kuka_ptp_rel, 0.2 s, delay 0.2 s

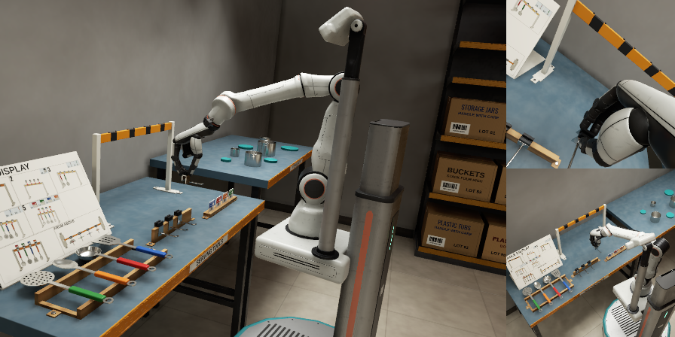R joints -20 -15 125 -22 39 8, 512 158 195, -1 0 -100, 99 15 -1, 11, tips 22 50 176, 34 81 178, 9 82 178, -14 58 81, -31 59 73. Torso joints 382. Base. Camera -424 1429 595, 45 -86 -23, -87 -48 10

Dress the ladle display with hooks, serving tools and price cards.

PTP_REL {A1 4.62, A2 3.11, A3 -6.97, A4 3.34, A5 4.26, A6 -8.55}
GRIP(0.0)
SET_ring({ring_x 0.4, ring_y 1.4, ring_z -0.8})
